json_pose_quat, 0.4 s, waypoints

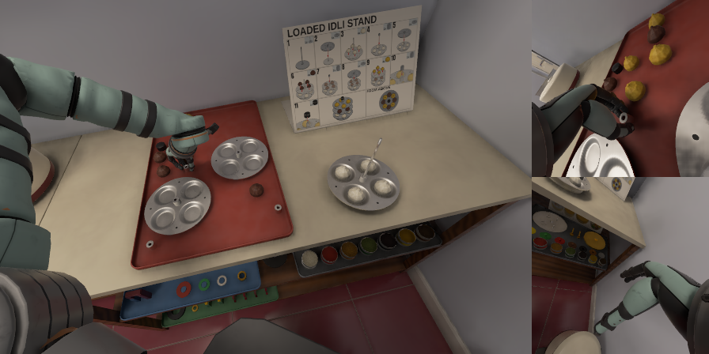R 303 -408 73, -7 6 -100, 100 -2 -7, 81, tips 13 -10 103, 18 89 104, 3 90 105. L 475 445 21, 0 0 -100, -6 -100 0, 18, tips 13 -23 104, 20 -54 105, 6 -55 105. Base. Head 22 41. Camera 178 31 507, 54 28 -79, 36 -93 -8
{"right": {"position": [0.303, -0.408, 0.073], "rotation": [0.047, -0.713, -0.699, 0.001], "gripper": 0.081, "thumb": [0.013, -0.010, 0.103], "index": [0.018, 0.089, 0.104], "middle": [0.003, 0.090, 0.105]}, "left": {"position": [0.475, 0.445, 0.021], "rotation": [0.001, 1.000, -0.030, -0.001], "gripper": 0.018, "thumb": [0.013, -0.023, 0.104], "index": [0.020, -0.054, 0.105], "middle": [0.006, -0.055, 0.105]}, "base": [0.000, 0.000, 0.000], "head": [0.381, 0.720]}

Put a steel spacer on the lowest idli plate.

{"right": {"position": [0.304, -0.408, 0.072]}, "left": {"position": [0.475, 0.444, 0.021], "gripper": 0.008, "thumb": [0.013, -0.028, 0.104], "index": [0.020, -0.047, 0.105], "middle": [0.006, -0.048, 0.105]}}
